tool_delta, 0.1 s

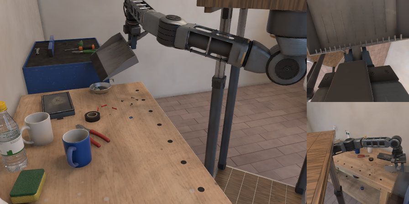R -114 319 1346, -9 95 29, -40 -30 86, 26. Camera 1401, 0 44 90, 100 0 0

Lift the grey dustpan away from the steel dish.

R479501500506510507474
